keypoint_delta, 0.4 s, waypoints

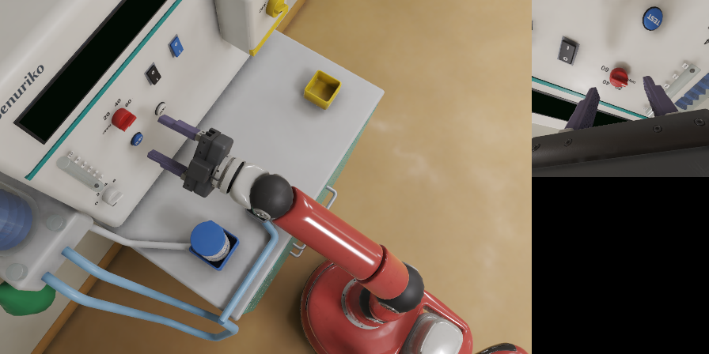R -195 724 286, -88 -7 46, -38 67 -64, 64. Camera 1917, -1 96 28, 100 1 0

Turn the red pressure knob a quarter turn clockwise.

R494493503495485488501503507
